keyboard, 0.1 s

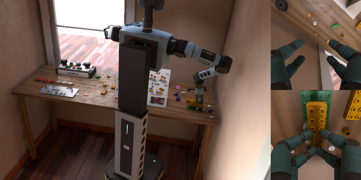R 546 1034 1630, 18 98 -2, 19 -2 98, 13, tips 18 -13 130, 19 17 131, -19 5 127, -19 -5 127. L 115 781 2024, 0 100 0, -92 0 -40, 47, tips 19 31 131, 19 -32 131, -19 -31 131, -19 31 131. Base. Camera 1904, 2 50 86, 100 -5 0

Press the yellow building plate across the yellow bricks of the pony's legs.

R> r1 x13
